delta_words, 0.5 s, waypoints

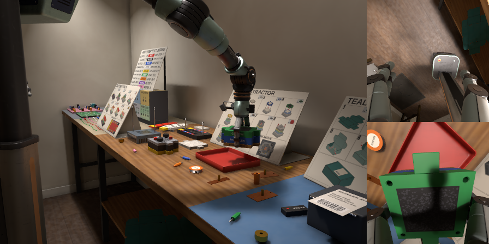R 211 254 1033, 0 100 0, 41 0 91, 94, tips 0 -56 146, 12 55 147, -12 55 147. L -757 99 1278, 0 100 0, 99 0 -14, 126, tips 0 75 145, 12 -74 147, -12 -74 147. Base. Camera 350, 0 18 98, 100 0 0

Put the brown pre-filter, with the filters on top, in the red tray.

R left 17 down 17 away 10 close 15t500523499i500480500m500480500 L right 0 tipaway 0 B500500500
